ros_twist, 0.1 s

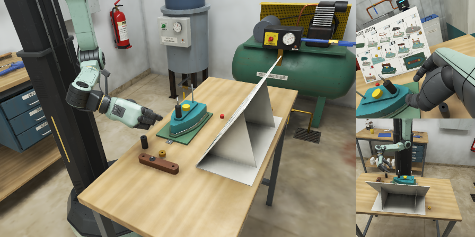R 415 -239 944, 48 66 -57, 80 -60 -3, 21, tips 19 28 149, 20 84 151, 8 53 89, -14 48 79. Base. Camera 693 -1002 1433, -20 82 -54, 98 20 -7

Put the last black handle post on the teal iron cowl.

twist: {linear: {x: -0.216, y: -0.127, z: -0.063}, angular: {x: -0.01, y: -0.05, z: -0.98}}
gripper: {position: 0.021}
thumb: {thumb_x: 0.000, thumb_y: 0.000, thumb_z: 0.000}
index: {index_x: 0.000, index_y: 0.000, index_z: 0.000}
middle: {middle_x: 0.000, middle_y: 0.000, middle_z: 0.000}
ring: {ring_x: 0.000, ring_y: 0.000, ring_z: 0.000}
cmd_vel: {linear: {x: 0.000, y: 0.000}, angular: {z: 0.00}}
